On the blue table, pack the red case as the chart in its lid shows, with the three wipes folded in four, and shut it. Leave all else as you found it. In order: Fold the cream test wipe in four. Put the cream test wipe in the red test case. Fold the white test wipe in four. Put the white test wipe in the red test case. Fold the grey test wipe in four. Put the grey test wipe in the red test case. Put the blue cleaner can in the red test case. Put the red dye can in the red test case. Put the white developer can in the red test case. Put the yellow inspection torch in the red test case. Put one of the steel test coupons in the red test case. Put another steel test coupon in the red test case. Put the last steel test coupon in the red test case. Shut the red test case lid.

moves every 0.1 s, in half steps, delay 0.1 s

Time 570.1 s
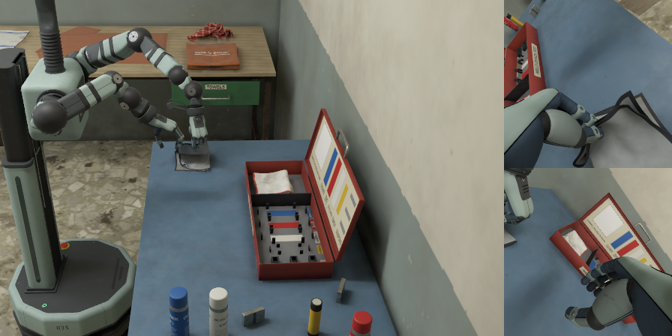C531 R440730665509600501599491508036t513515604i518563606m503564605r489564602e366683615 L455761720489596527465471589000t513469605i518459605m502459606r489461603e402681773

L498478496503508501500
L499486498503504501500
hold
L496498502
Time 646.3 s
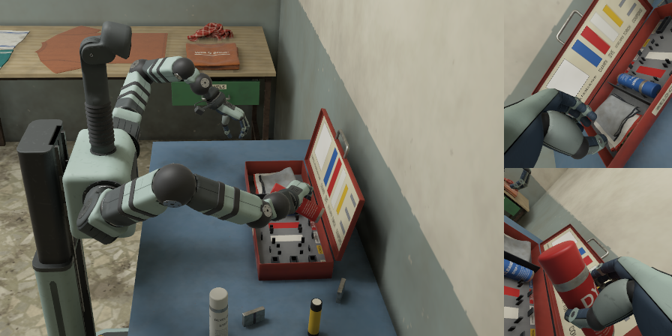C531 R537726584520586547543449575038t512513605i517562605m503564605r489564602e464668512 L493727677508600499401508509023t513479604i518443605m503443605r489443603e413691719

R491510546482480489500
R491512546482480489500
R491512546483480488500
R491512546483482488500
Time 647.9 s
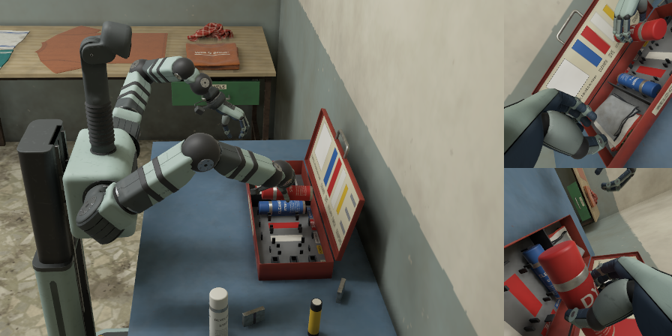C531 R533745623528594520496480598038t512513605i517562605m503564605r489564602e475672551 L493727677508600499401508509023t513479604i518443605m503443605r489443603e413691718

R496536530497496497500
R497532528
R499516516499498498500
R497504503
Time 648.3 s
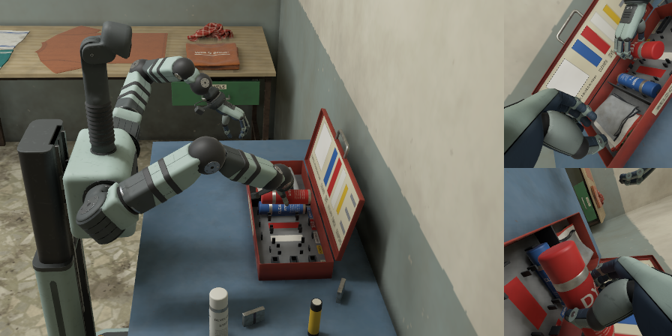C531 R533754630529594519493483598038t512513605i517562605m503564605r489564602e477678558 L493727677508600499401508509023t513479604i518443605m503443605r489443603e413691718

hold
Rt500529492i500483496m502489498r501497500
hold
hold
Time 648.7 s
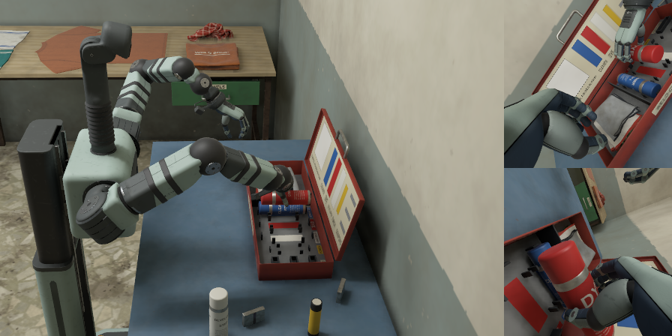C531 R533755631529594519492483598038t512513605i517562605m503564605r489564602e478679559 L493727677508600499401509509023t513479604i518443605m503443605r489443603e413691718

R498496496
R499496494
hold
hold
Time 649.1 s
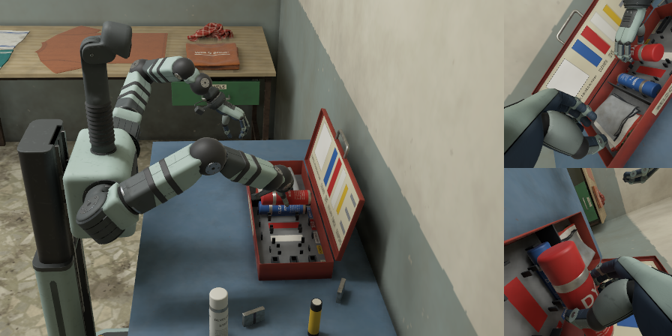C531 R533755631529594519492483598038t512513605i518562605m504564606r490564602e478678559 L493727677508600499401508509023t513479604i518443605m503443605r489443603e413691718

R497498497
hold
R497502497
R498510496500502500500
R499520498499502498500t502529492m500490497r500496499
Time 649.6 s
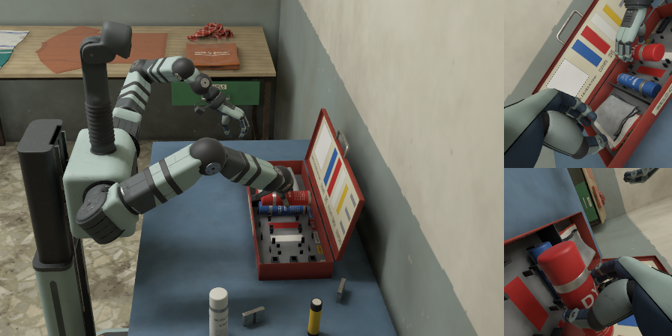C531 R533755631529594519493483598038t512513605i518562605m504564606r490564602e478678558 L493727677508600499401508509023t513479604i518443605m503443605r489443603e413691718

R497526499501502497500
R497528499501504497500
R497528497
R497526497499502498500
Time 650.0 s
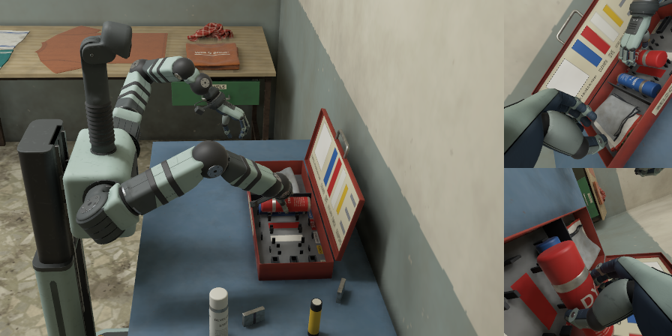C531 R534762631531593518495483598038t512512605i518562605m504564606r489564602e479681560 L493727677508600499401508509023t513479604i518443605m503443605r489443603e413691718

R499522498501502497500
R499514498
hold
hold
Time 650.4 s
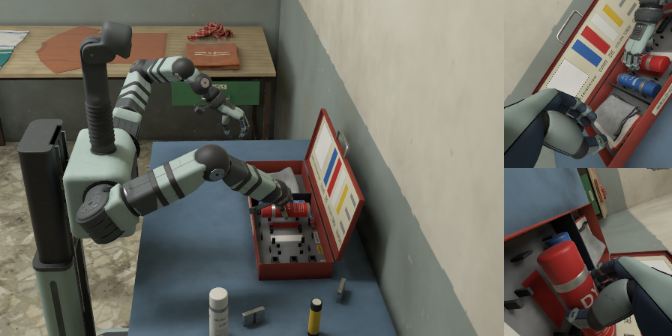C531 R534766631532593518495483598038t512512605i518562605m504564606r489564602e480684560 L493727677508600499401508509023t513479604i518443605m503443605r489443603e413691718

R497496497
Rt503530491r500497500
R497498499
R499502498
R497504499
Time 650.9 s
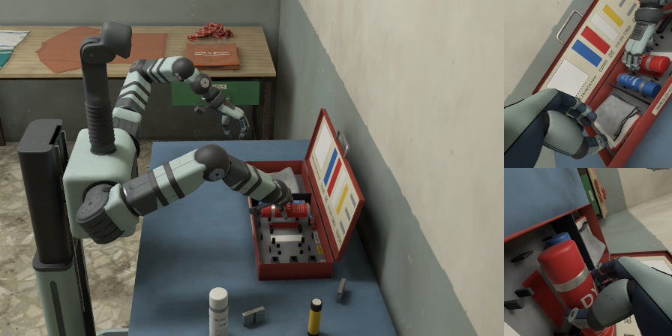C531 R534766631532593518495483598038t513513605i518562605m504564606r489564602e480684561 L493727677508600499401509509023t513479604i518443605m503443605r489443603e413691718

R497504497
R497506497
R498506496
R499506498
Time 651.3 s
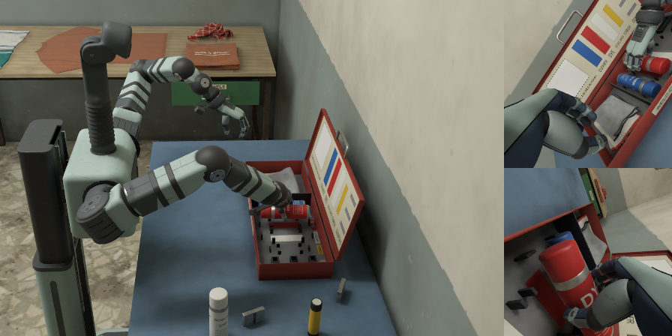C531 R534768631532593518495483598038t514513604i518562605m504564606r489564603e480685561 L493727677508600499401508509023t513479604i518443605m503443605r489443603e413691718

R497508499t501529492r501496500
R497508497
R498508496e506512495
R498508496
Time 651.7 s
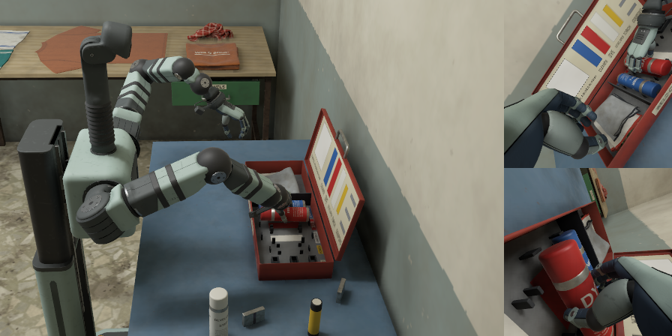C531 R534770631532593518495483598038t514513605i518562605m504564606r490563603e481686561 L493727677508600499401508509023t513479604i518443605m503443605r489443603e413691718

R497508499t500529492r500495499
R497508499
R497508499
R497508497
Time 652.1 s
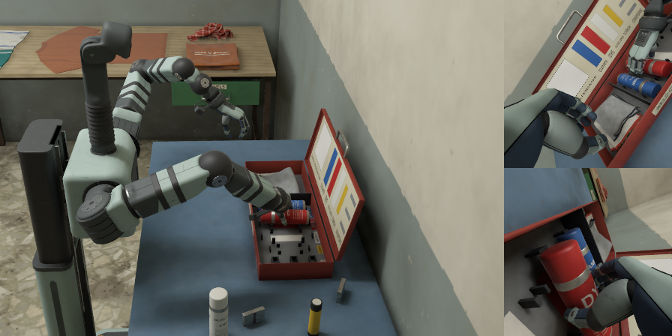C531 R534773631532593518495483598038t513513605i518562605m504564606r490563603e482688561 L493727677508600499401508509023t513479604i518443605m503443605r489443603e413691718

R498506496
R498506496
R498506496500502500500
R498506496
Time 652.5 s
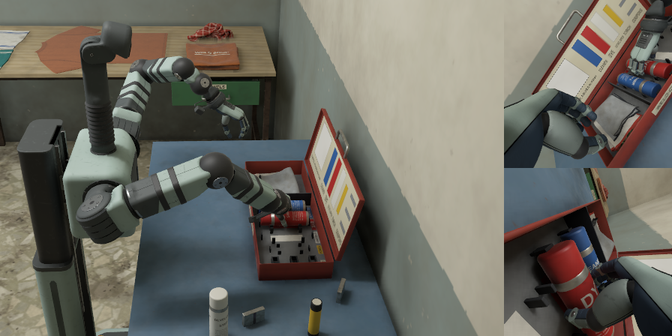C531 R534774631532593518495483598038t513513604i518562605m504564606r490563603e482690561 L493727677508600499401509509023t513479604i518443605m503443605r489443603e413691718

R498506496
R498504496
R498498496
hold
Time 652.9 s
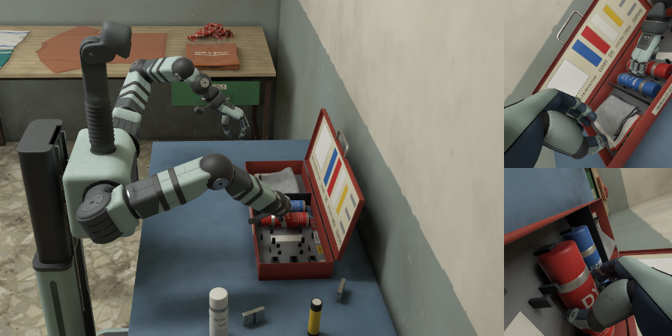C531 R534775631533593518496483598038t512513604i518562605m504564606r490564603e483690561 L493727677509600499401509509023t513479604i518443605m503443605r489443603e413691718

Rt503528492m499489497r500495499
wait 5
R499500498
R499502498t504529492
R499504498
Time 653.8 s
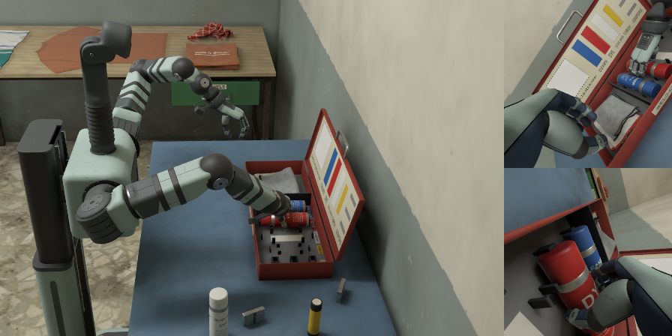C531 R534775631532593518496483598038t512512604i518562605m503564606r489564603e483690561 L493727677508600499401509509023t513479604i518443605m503443605r489443603e413691718

hold
R499498498500500500500
R498498496
hold
hold
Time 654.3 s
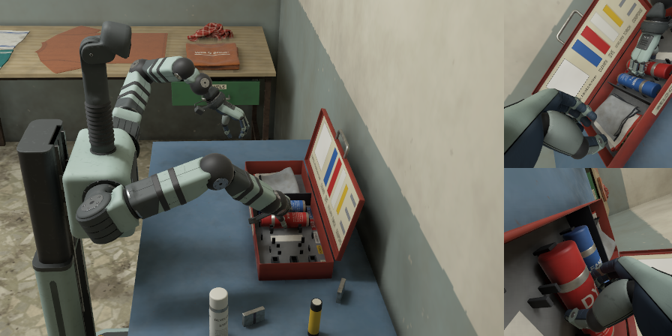C531 R534775631532593518495483598038t512512604i518562605m503564606r489564603e483691561 L493727677508600499401508509023t513479604i518443605m503443605r489443603e413691718

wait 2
R498500496t503524495i499487497m501492498r501496499
Rt501509499i500495499m500497499r500499500
Rt500499500i500501500m499500500r500501500
Rm500501500
Rt500499500r500501500
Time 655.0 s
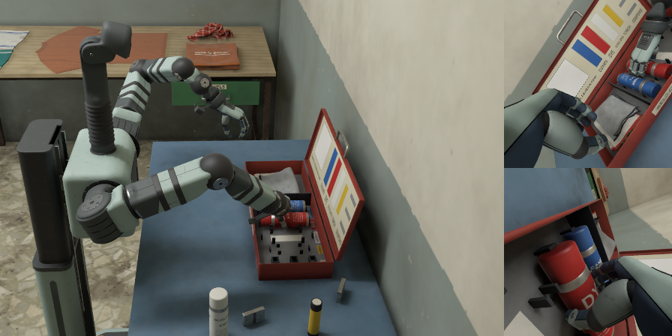C531 R534775631533593518495483598041t512511604i518564605m503565606r489565603e483690561 L493727677509600499401509509023t513479604i518443605m503443605r489443603e413691718

Ri500501500m500501500r500501500
Rt500498500i500502500m500502500r500503500
Rt500495500i500506500m500506500r500506500
Rt500497500i500506500
Rt501499500i500504500m500503500r500503499
R497498499500500500500i500501500m500500499r500500499
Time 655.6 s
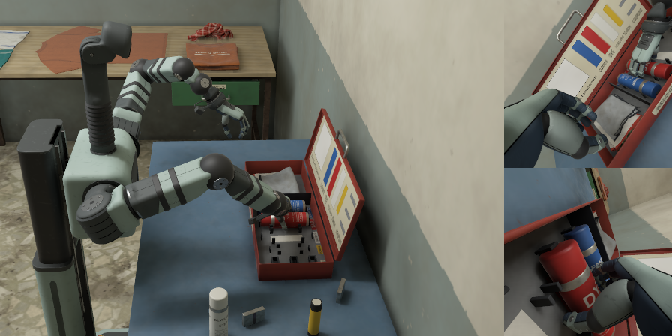C531 R534776630532593518496483598050t512507604i518569605m503571606r489570603e483691561 L493727677508600499401508509023t513479604i518443605m503443605r489443603e413691718

Rt500501500m500499500
Rt500501500m500499500
Rt500501500
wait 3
R497498499
hold
hold
R498488496
